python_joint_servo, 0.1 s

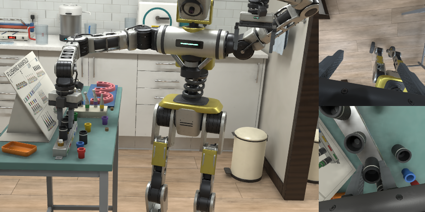R joints 80 55 -87 75 -94 83 -163, 510 -370 72, 0 0 -100, -7 100 0, 29. L joints -13 130 43 106 135 -99 40, 338 272 389, 0 0 -100, 0 -100 0, 110. Torso joints 473. Base. Camera 1832 334 626, -92 -24 -30, -27 96 5
right.servo_j([1.396, 0.953, -1.522, 1.316, -1.646, 1.455, -2.845])
right.gripper.move(0.029)
left.servo_j([-0.235, 2.268, 0.751, 1.847, 2.349, -1.726, 0.694])
left.gripper.move(0.110)
torso.move(0.473)
base.move(0.000, 0.000, 0.000)

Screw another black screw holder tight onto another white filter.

right.servo_j([1.385, 0.950, -1.524, 1.311, -1.650, 1.442, -2.846])
right.gripper.move(0.019)
